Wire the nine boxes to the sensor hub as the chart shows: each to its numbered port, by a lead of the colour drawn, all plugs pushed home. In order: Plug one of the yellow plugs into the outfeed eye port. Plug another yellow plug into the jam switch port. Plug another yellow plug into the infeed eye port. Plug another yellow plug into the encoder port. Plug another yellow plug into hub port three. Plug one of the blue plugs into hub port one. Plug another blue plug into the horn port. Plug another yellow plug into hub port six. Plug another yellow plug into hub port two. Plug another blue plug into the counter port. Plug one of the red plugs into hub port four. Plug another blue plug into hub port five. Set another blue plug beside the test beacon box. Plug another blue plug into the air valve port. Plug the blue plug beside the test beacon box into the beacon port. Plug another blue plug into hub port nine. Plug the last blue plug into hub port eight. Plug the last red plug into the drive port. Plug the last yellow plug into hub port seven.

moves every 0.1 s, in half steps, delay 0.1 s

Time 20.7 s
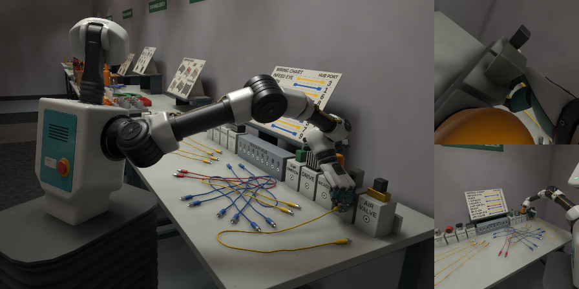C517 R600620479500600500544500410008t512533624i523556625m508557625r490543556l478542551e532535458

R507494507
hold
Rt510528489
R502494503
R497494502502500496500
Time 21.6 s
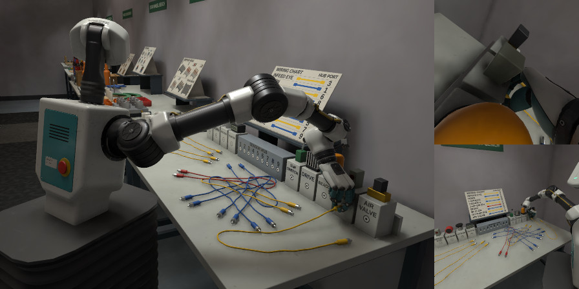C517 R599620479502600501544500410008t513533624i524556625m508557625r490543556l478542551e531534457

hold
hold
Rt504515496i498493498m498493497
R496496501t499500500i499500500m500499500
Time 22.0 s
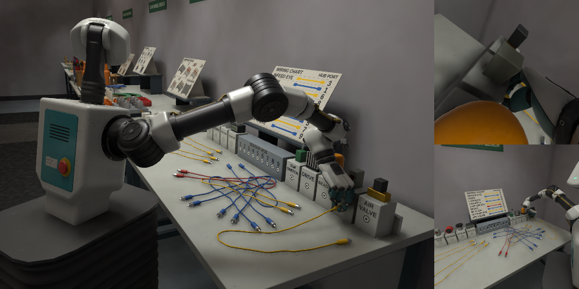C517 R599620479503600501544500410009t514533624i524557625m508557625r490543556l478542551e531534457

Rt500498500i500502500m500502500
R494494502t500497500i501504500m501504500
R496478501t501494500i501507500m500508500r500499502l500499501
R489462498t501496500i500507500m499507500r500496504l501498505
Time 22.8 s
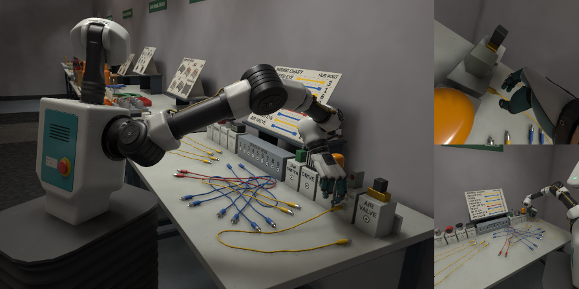C517 R590611478503600503535502406023t514527625i524566625m507566625r490541561l479540556e529528451

R439498562508572504500r500500503l500500502
R441500566510576503500
R439498562511576502500r500500502
R436498562510576500500r500499501l501500501
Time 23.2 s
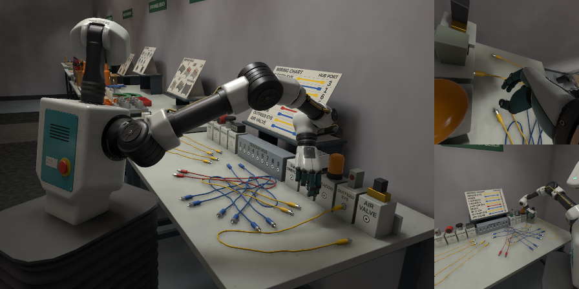C517 R578611491503600507486508401023t514527625i524566625m507566625r490541564l478539559e528527461

R437498564512574499500r500499501
R440498561510572498500
R453498548509556499500
R470498531504536499500
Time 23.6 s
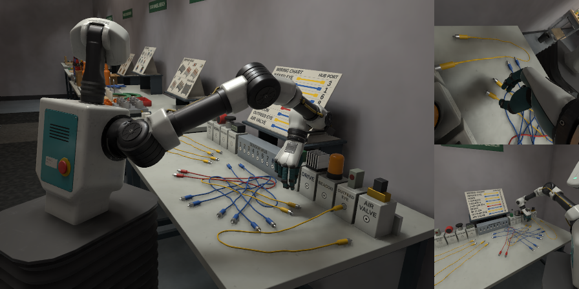C517 R567611501509599511444514418023t514527625i524566625m507566625r490540566l479539560e527528466

R486498515503518500500
hold
hold
hold
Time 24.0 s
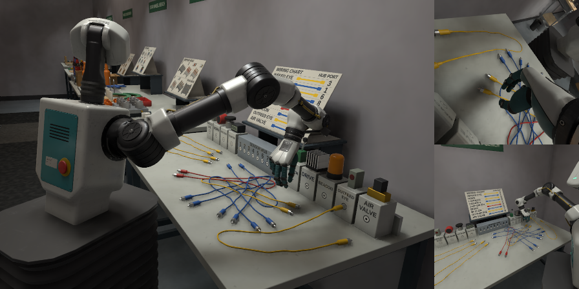C517 R563612506511599511431515429023t514527625i524566625m507566625r490540566l479539560e527528467

R504522492
R513548484
R517570479
R515570480502502499500
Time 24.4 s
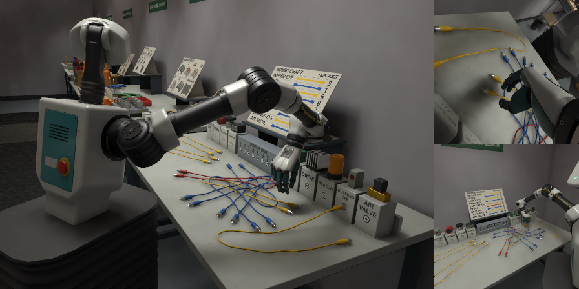C517 R565618504510599511431515429023t514527625i524566625m507566625r490540566l479539560e529531467

R508554487
R503528493
R495508496498500501500
R491500494497500502500
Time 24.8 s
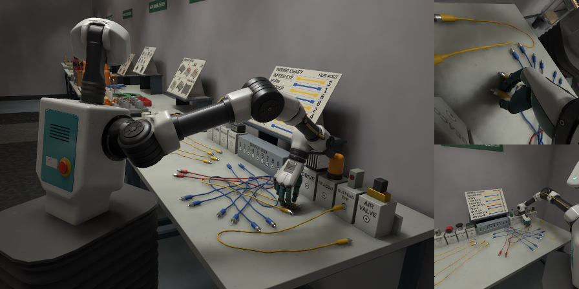C517 R568628501511599512431516429023t514527625i524566625m507566625r490540566l479539560e531537468

R488496489493500505500
R485498481490500510500
R481498477488500511500
R482500478488500511500m499500500
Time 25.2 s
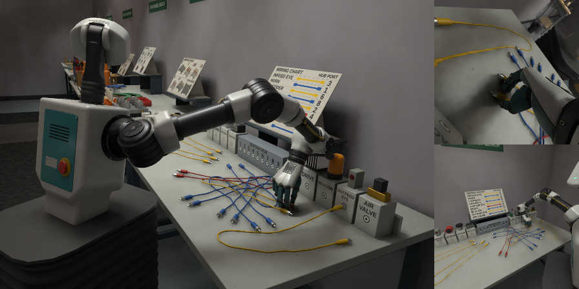C517 R566629499507600507430510429023t514527625i524566625m507566625r490540566l479539560e531538469

R486498483491500509500
R489498488495500506500
R494500495
R495504496
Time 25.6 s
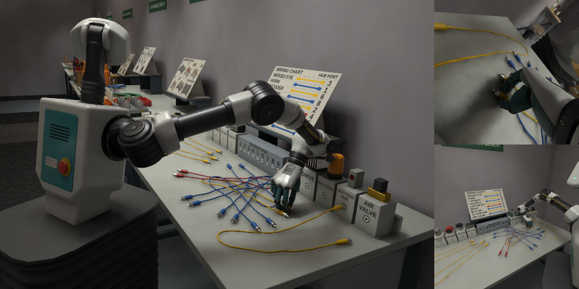C517 R563629495500600501430501429023t514527625i524566625m506566625r490540566l479539560e532539469

hold
Rt501500499
R497502500m501500500
Rt501501500m501500501
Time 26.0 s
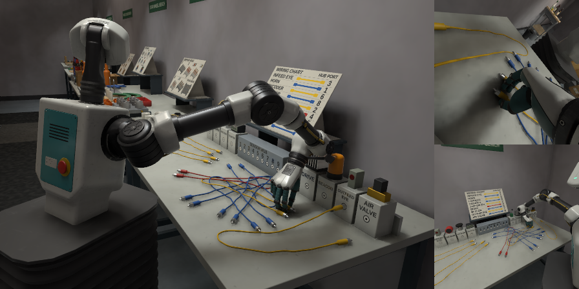C517 R563629495500600501430501429023t515527624i524565625m506566625r490540566l479539560e532540469

hold
Rt500501500i499500500
Rt500507499i499497500m500497499r500500499l500500499
Rt501509498i499496499m499496498r500500497l500500497
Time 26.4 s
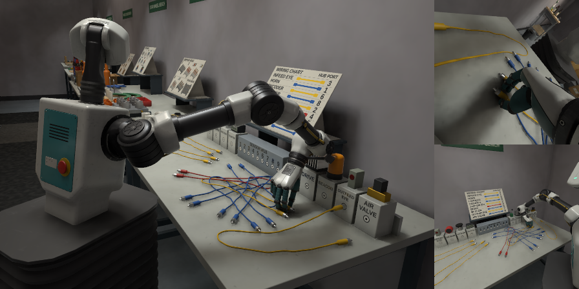C517 R563629495500600500430500429023t515528624i524565625m507566625r490540566l479539560e532540469

Rt501507498i500497499
Rt500495501i500502500m500503501r500500502l500500501
Rt499492502i501503501r500500502l500500502
hold
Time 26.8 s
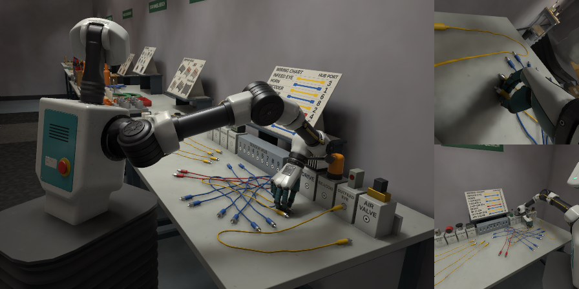C517 R563630495500600500430500429016t516532623i523564625m506564625r490540565l479539558e532540469

Rt499494501i501503501r500500501
Rt500503500i500496500m500496500
Rm500495500
Ri500495500m500495500
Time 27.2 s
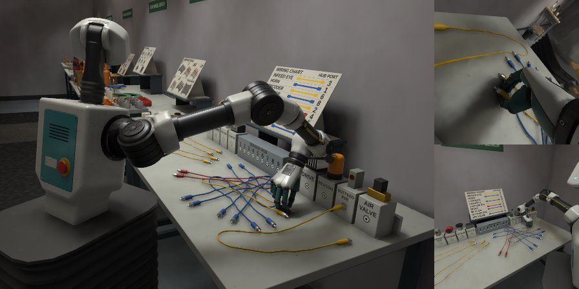C517 R563629495500600500430500429020t515529624i524564625m506565625r490540566l479539559e532540469

Rt500504500i500495500m500495500
Rt500504500i500495500m500495500
Rt500499500i500499500m500495500
Rt500507498i499496499m500497499r500500499
